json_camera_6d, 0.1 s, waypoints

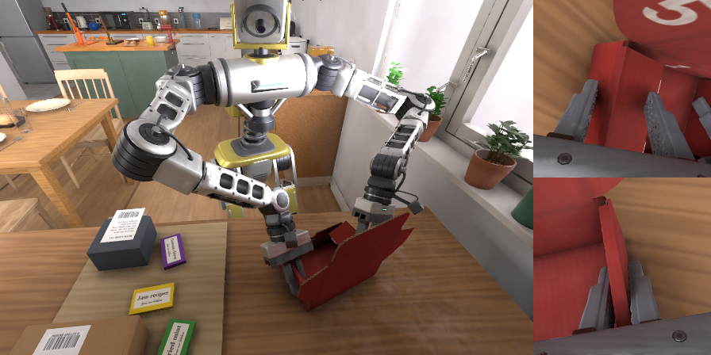R 75 256 562, 29 96 -1, -89 26 -37, 14. L 247 176 608, -23 97 9, -79 -13 -60, 45. Base. Camera 564, 1 -81 -59
{"right": {"position": [0.075, 0.256, 0.562], "rotation": [0.354, -0.115, -0.928, -0.890, 0.262, -0.372], "gripper": 0.014}, "left": {"position": [0.247, 0.176, 0.608], "rotation": [0.568, 0.206, -0.797, -0.791, -0.129, -0.598], "gripper": 0.045}, "base": [0.000, 0.000, 0.000]}

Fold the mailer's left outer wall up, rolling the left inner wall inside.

{"right": {"position": [0.074, 0.263, 0.566], "rotation": [0.347, -0.136, -0.928, -0.890, 0.265, -0.371], "gripper": 0.013}, "left": {"position": [0.247, 0.179, 0.611], "rotation": [0.542, 0.115, -0.832, -0.836, -0.024, -0.548], "gripper": 0.038}, "base": [0.000, 0.000, 0.000]}
